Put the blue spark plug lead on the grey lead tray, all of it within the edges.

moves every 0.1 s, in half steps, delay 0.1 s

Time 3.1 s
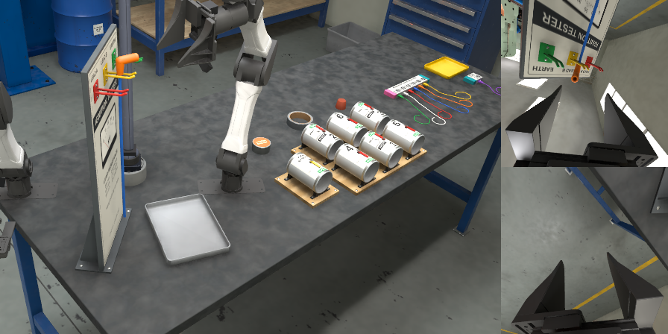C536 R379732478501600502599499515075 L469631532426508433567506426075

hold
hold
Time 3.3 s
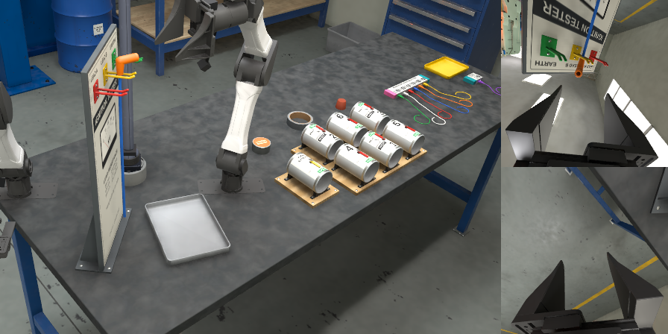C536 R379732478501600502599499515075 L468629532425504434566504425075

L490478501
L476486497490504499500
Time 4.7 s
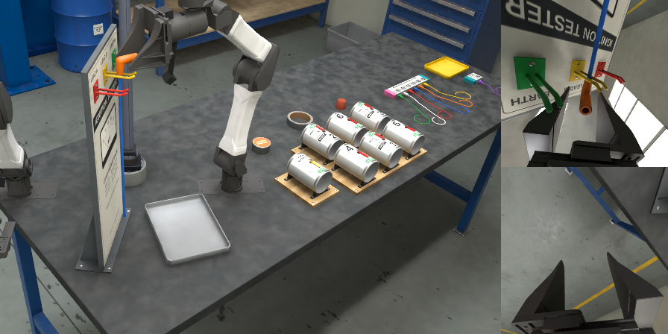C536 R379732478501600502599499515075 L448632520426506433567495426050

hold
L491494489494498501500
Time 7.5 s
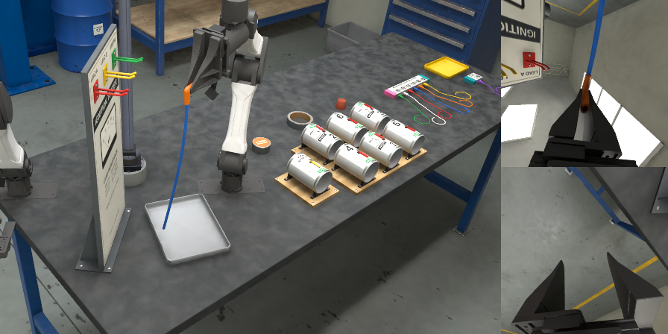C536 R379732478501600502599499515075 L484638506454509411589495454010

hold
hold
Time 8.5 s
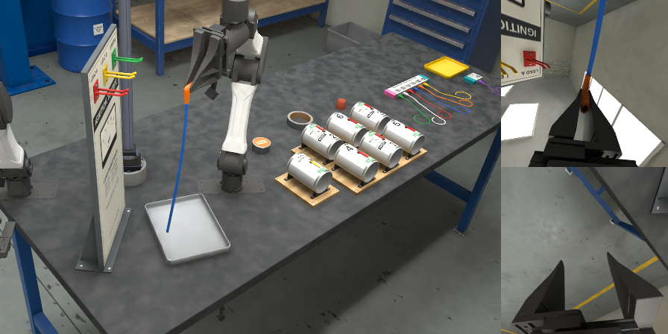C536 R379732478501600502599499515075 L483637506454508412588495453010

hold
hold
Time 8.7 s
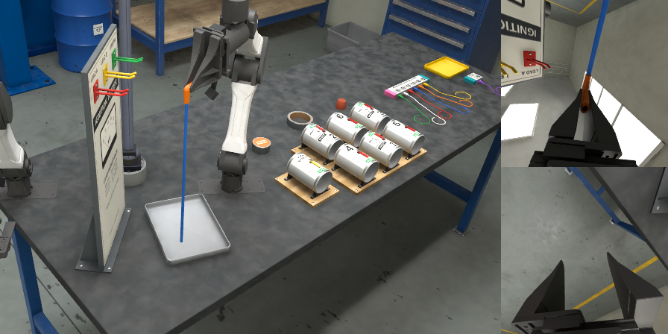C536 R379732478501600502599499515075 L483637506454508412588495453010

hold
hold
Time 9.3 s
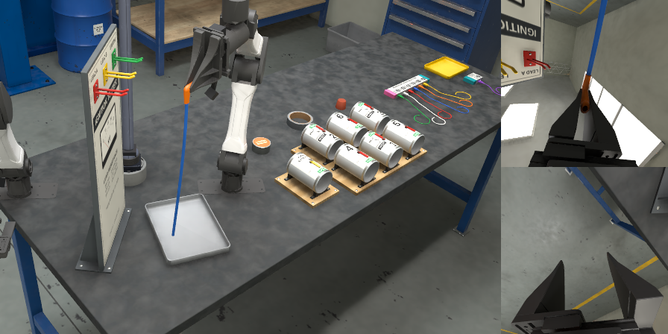C536 R379732478501600502599499515075 L483637506454508412588495453010

hold
hold
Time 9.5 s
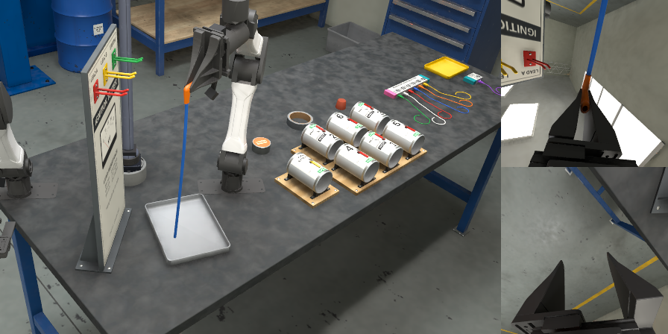C536 R379732478501600502599499515075 L483637506454508412588495453010

hold
hold
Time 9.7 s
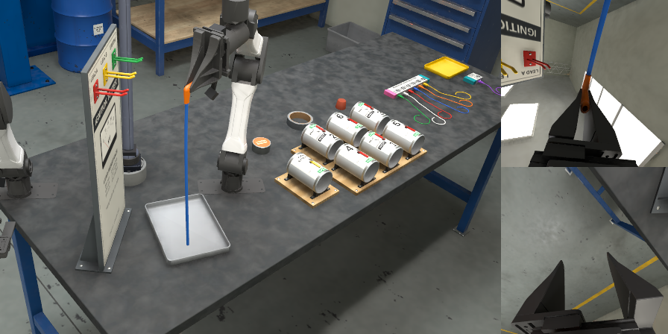C536 R379732478501600502599499515075 L483637506454508412588495453010

hold
hold
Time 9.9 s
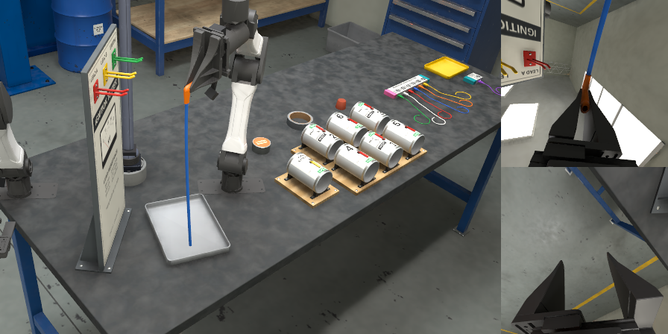C536 R379732478501600502599499515075 L483637506454508412588495453010

hold
hold
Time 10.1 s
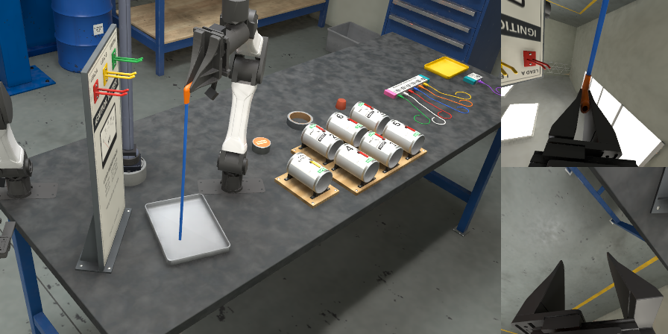C536 R379732478501600502599499515075 L483637506454508412588495453010

hold
hold
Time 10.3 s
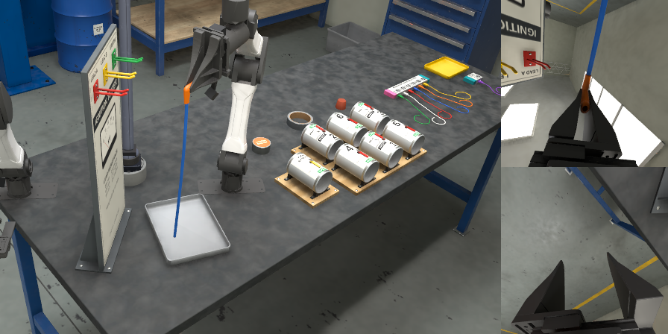C536 R379732478501600502599499515075 L483637506454508412588495453010

hold
hold
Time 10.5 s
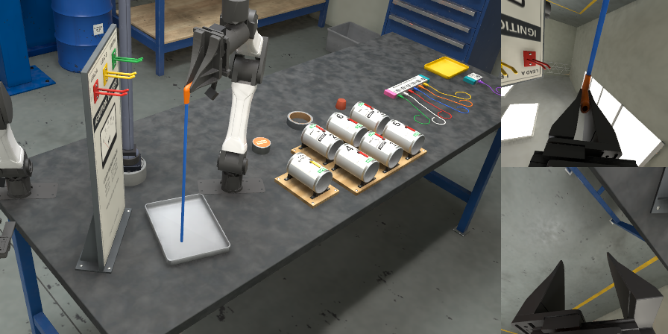C536 R379732478501600502599499515075 L483637506454508412588495453010

hold
hold
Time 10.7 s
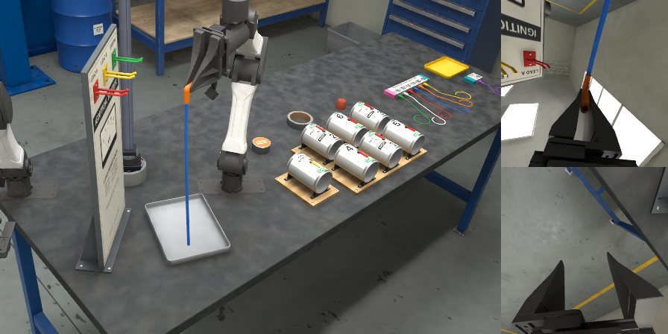C536 R379732478501600502599499515075 L483637506454508412588495453010

hold
hold
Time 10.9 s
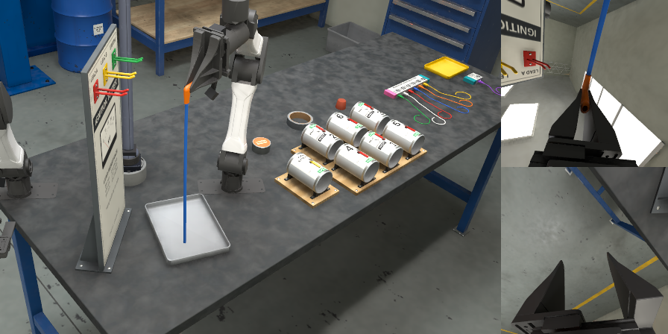C536 R379732478501600502599499515075 L483637506454508412588495453010

hold
hold
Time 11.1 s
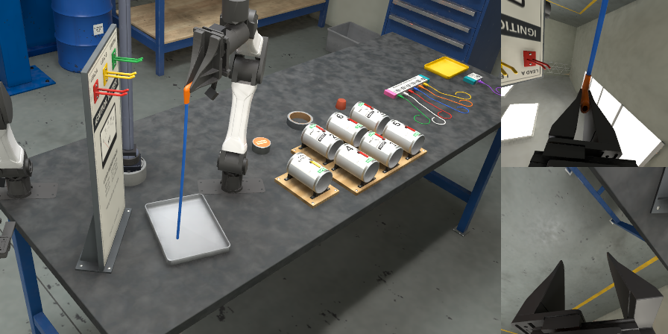C536 R379732478501600502599499515075 L483637506454508412588495453010

hold
hold
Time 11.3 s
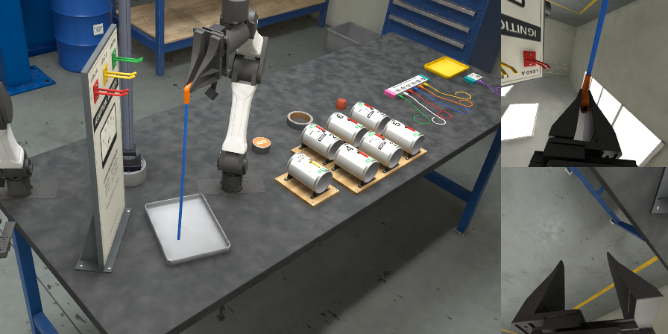C536 R379732478501600502599499515075 L483637506454508412588495453010

hold
hold
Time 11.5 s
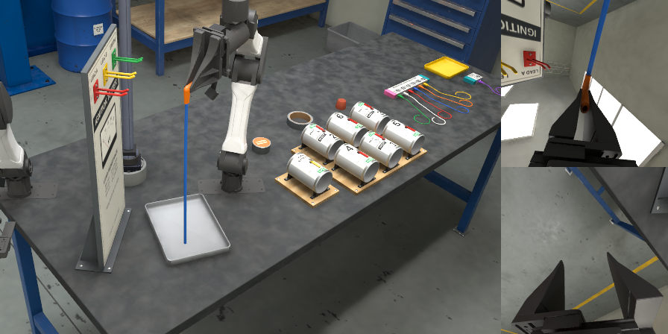C536 R379732478501600502599499515075 L483637506454508412588495453010

hold
L502506502500498502500
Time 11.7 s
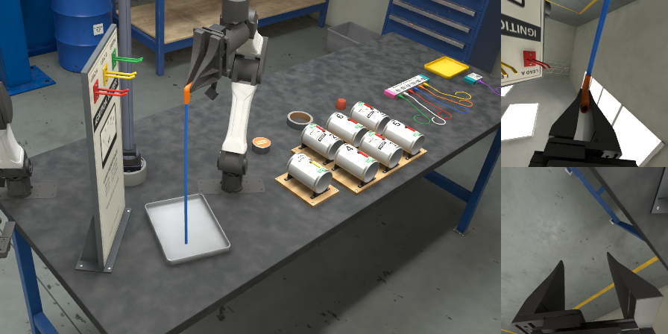C536 R379732478501600502599499515075 L483637506454508412588495453010

L503524504507496505500
L505554507519492510500
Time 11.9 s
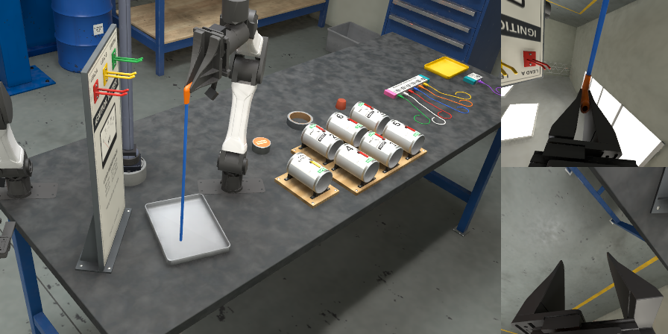C536 R379732478501600502599499515075 L483638506454509412588495453010

L509580511530488518500
L510594513540484523500
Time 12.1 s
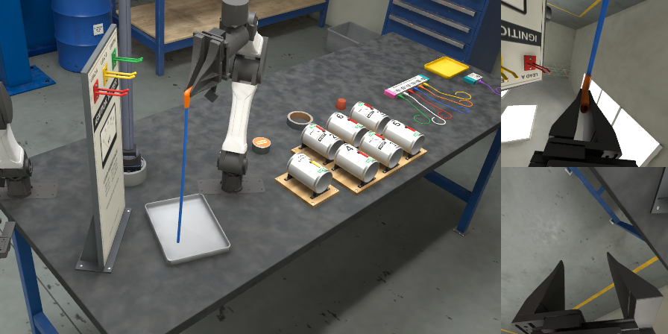C536 R379732478501600502599499515075 L484641506454511412589498454010

L512600516545482528500
L514602520549478530500
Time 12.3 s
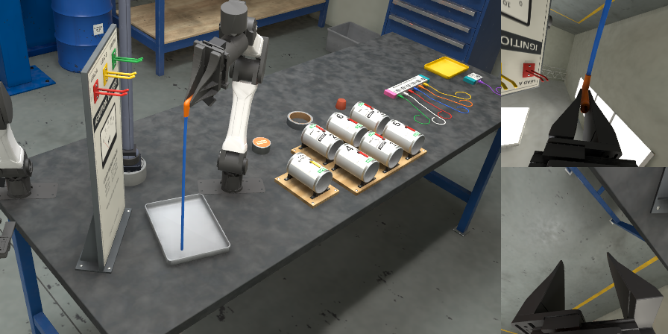C536 R379732478501600502599499515075 L484648507456517412590505456010

L517608524550476534500
L519620530552474534500
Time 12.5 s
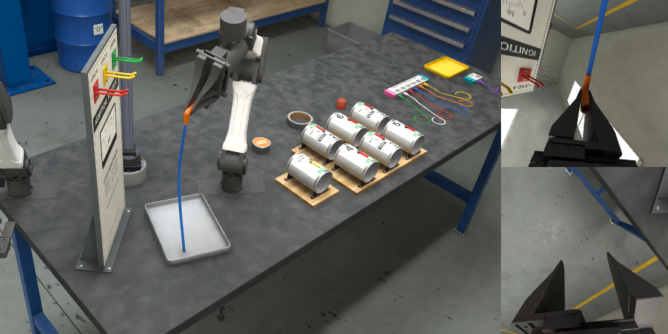C536 R379732478501600502599499515075 L484654507458523412591514460010

L520626535550474536500
L522630537548472536500
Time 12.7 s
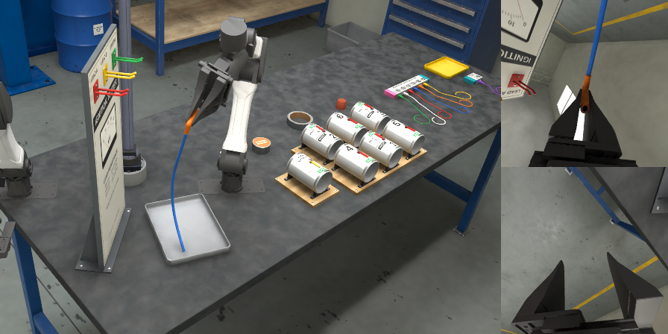C536 R379732478501600502599499515075 L485662509460530413591524466010

L524636535546470536500
L527642527544470533500
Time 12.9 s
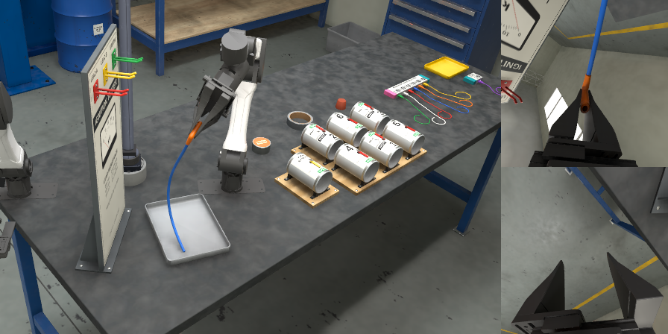C536 R379732478501600502599499515075 L487671511463537415591534475010

L530646518543472531500
L530644502537474525500
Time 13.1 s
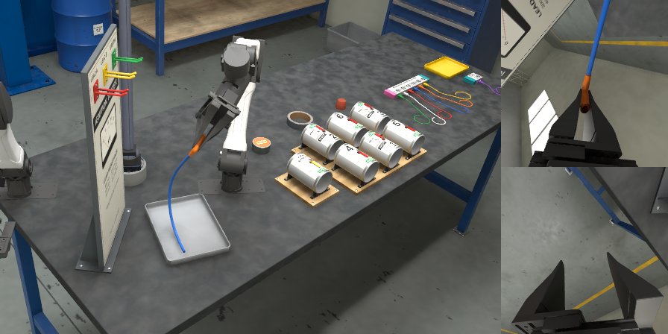C536 R379732478501600502599499515075 L489682514466545417590542486010

L530640487532478520500
L525636473529486513500
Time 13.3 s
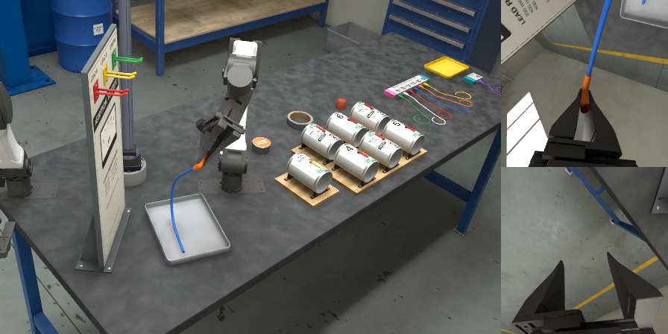C536 R379732478501600502599499515075 L492694515470553421588547497010

L523634460527492509500
L520638450530500504500
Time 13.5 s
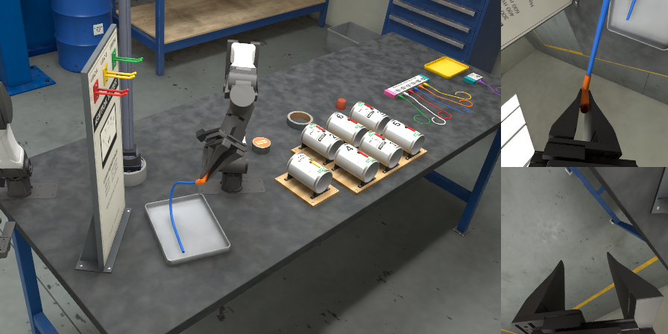C536 R379732478501600502599499515075 L494705514472559424587548505010

L514642449532506500500
L509644461536514498500
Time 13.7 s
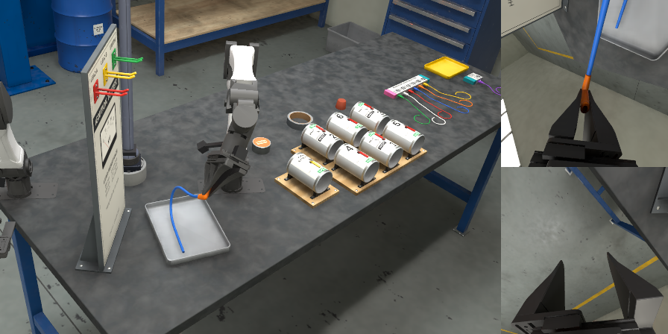C536 R379732478501600502599499515075 L496715511472565430587549511010

L502642480537520496500
L495634505539522497500
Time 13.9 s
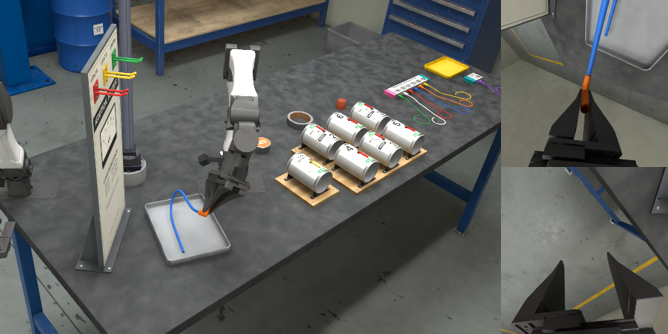C536 R379732478501600502599499515075 L496725509471573438587547515010

L488626531540524499500
L485606544536522500500
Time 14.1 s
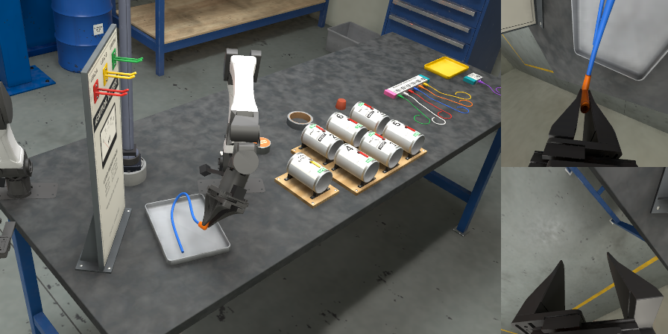C536 R379732478501600502599499515075 L496735508470579447588545516010

L482582546530520502500
L483554538520516502500
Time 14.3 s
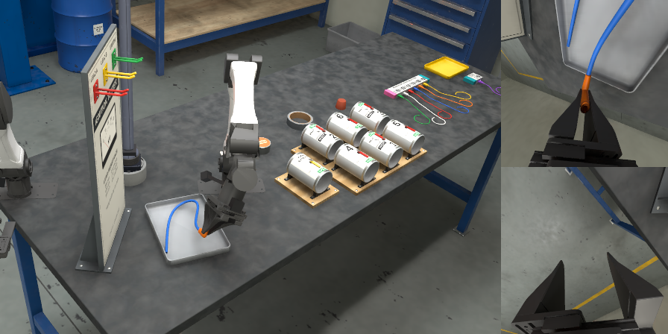C536 R379732478501600502599499515075 L496742511468584455589543516010

hold
L485518520508510503500
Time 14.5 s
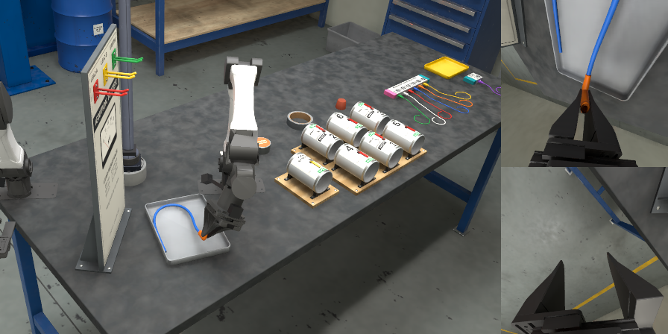C536 R379732478501600502599499515075 L495746513467585460589542516010

hold
L490516519
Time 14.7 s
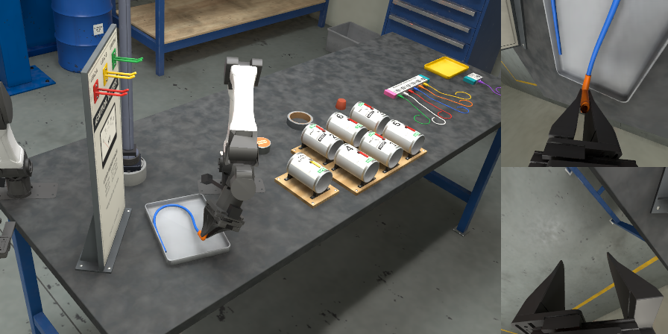C536 R379732478501600502599499515075 L495746513467585460590542515010

L485526522510508503500
L480536530514510502500
L476550535518510502500
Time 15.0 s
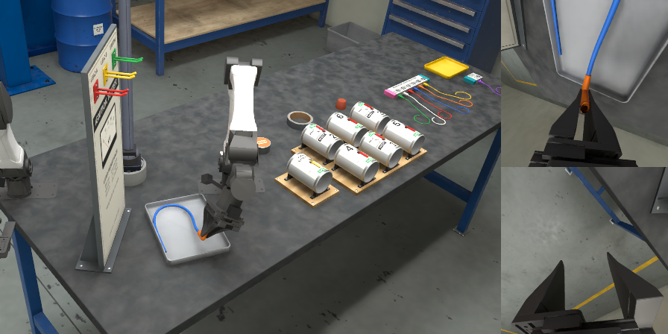C536 R379732478501600502599499515075 L495746513467586460590542515010

L471558537520512502500
L474554533520510502500
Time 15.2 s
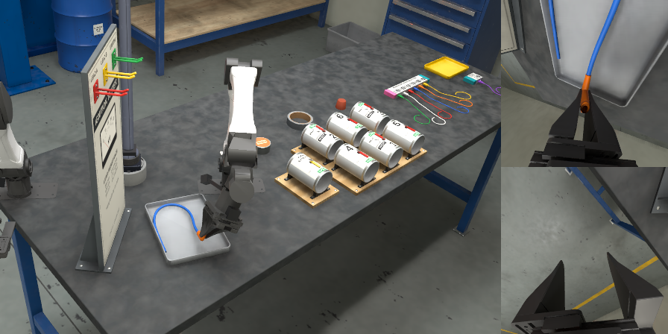C536 R379732478501600502599499515075 L494748515466587463590541515010

L479546528516508502500
L484532518
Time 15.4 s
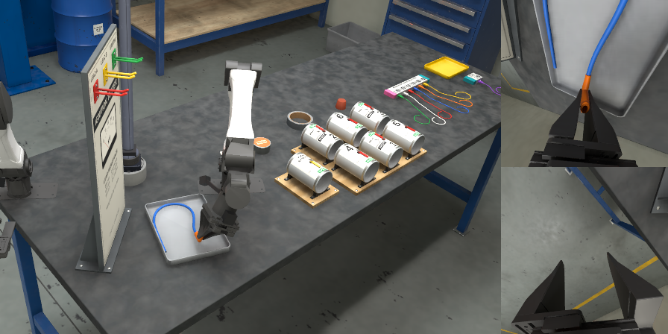C536 R379732478501600502599499515075 L492752517465588469590541515010

hold
hold
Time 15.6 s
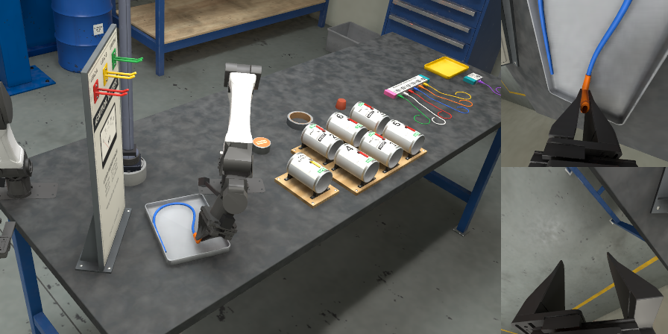C536 R379732478501600502599499515075 L492754518465589472590540515010

hold
hold
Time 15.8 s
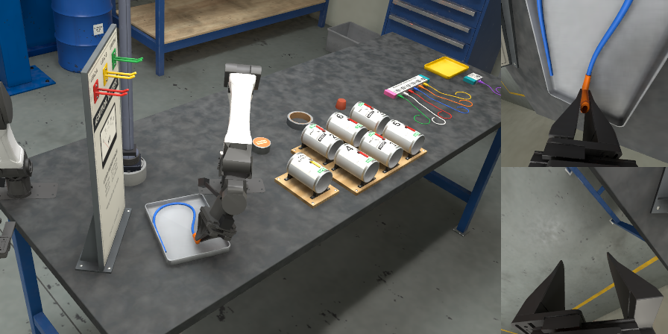C536 R379732478501600502599499515075 L491754518465589472590540515010

hold
hold
L493512509504502502534
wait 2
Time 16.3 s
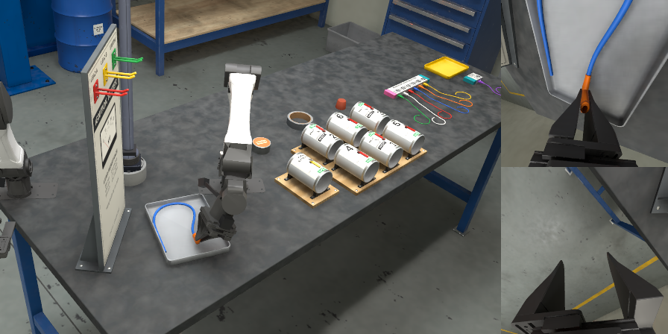C536 R379732478501600502599499515075 L491754518465589472590540515015

hold
L495508511504502502521
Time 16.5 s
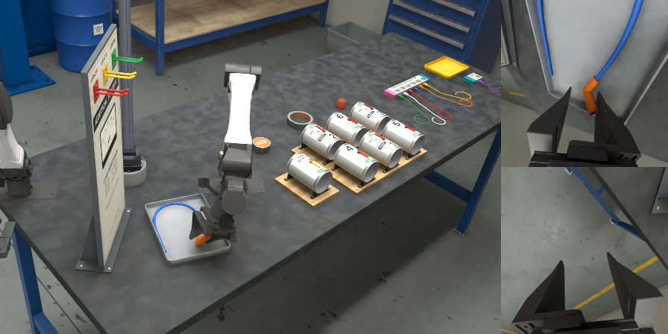C536 R379732478501600502599499515075 L491754518465589472590540515044

L498496516
L508472521
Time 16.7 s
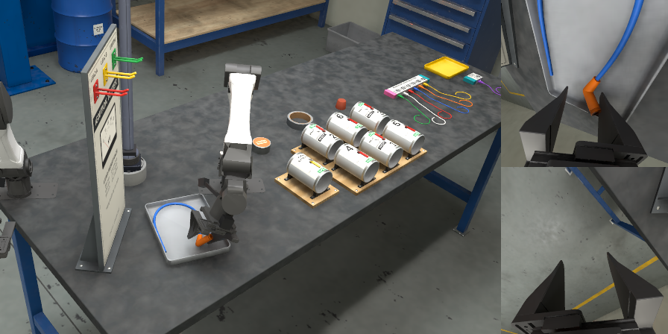C536 R379732478501600502599499515075 L491754518465589472590540515065

L520436533
L531396544
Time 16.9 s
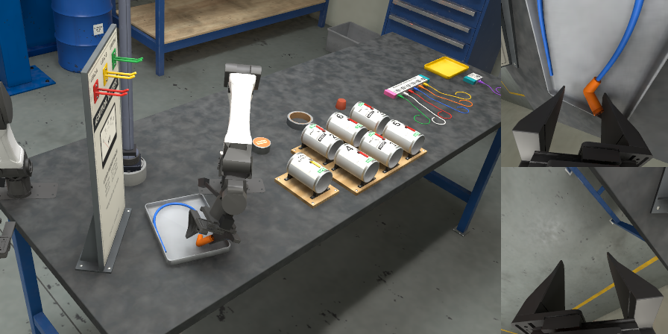C536 R379732478501600502599499515075 L492754519465589472590540516065

L539356547
L538340549
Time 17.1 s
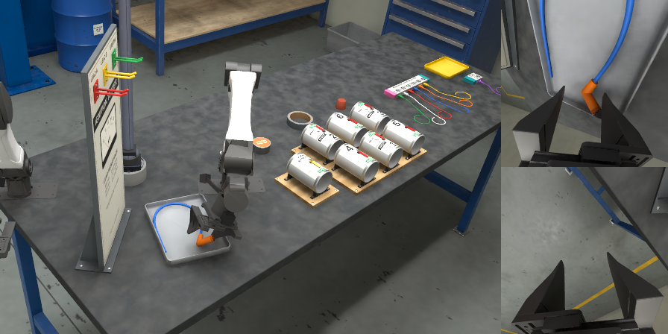C536 R379732478501600502599499515075 L493751522465590474590540517065

L528356556
L516392564
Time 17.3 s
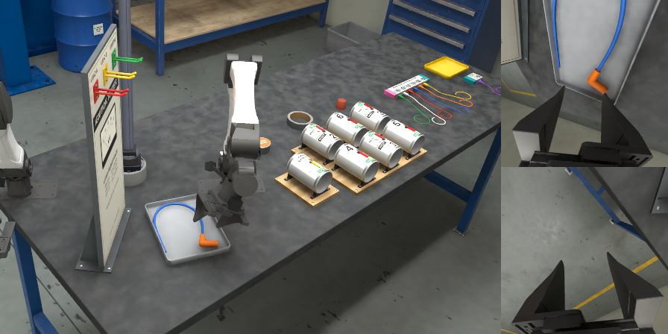C536 R379732478501600502599499515075 L497739522466589469590540516065

L505436561
hold
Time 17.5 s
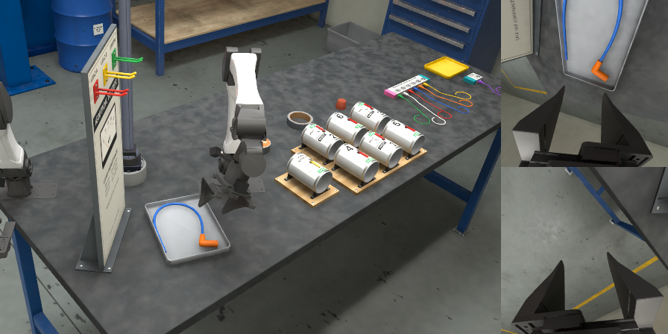C536 R379732478501600502599499515075 L499730524466588467590540515065

hold
hold
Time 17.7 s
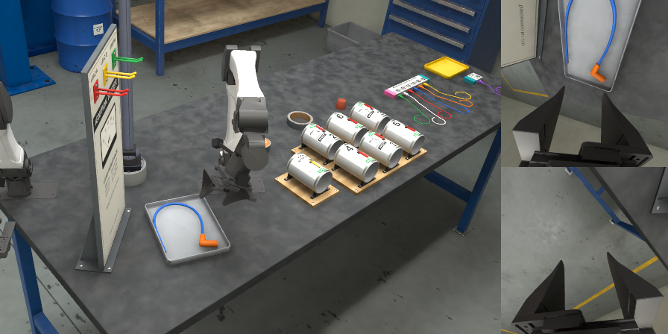C536 R379732478501600502599499515075 L499728528465589472590540516065

hold
hold
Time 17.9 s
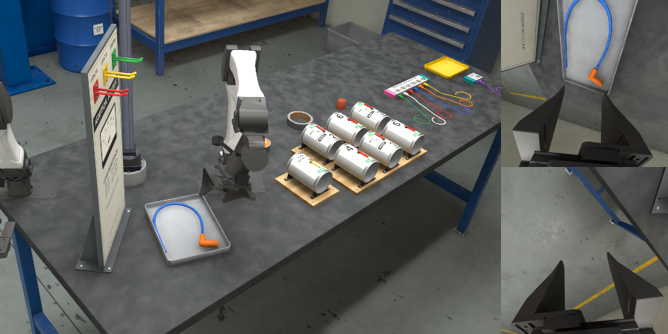C536 R379732478501600502599499515075 L499728530465590474590540517065

hold
hold
